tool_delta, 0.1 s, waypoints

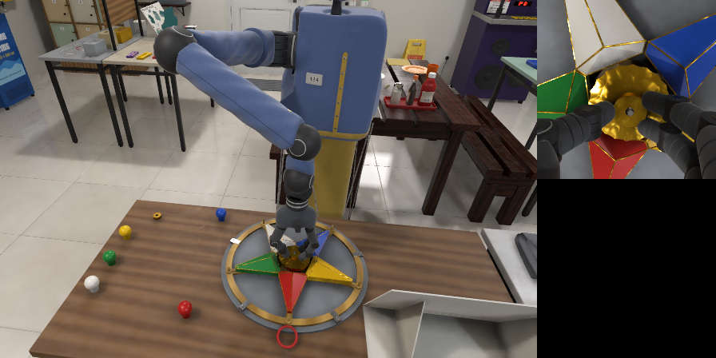R 83 763 721, 1 100 -1, 100 -1 6, 25, tips 0 -23 177, 15 25 178, -15 23 178. Base. Camera 830, 1 57 82, 100 -1 0

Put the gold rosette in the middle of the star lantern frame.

R500501510500499500486t500513495i500489497m500490497 B500500499
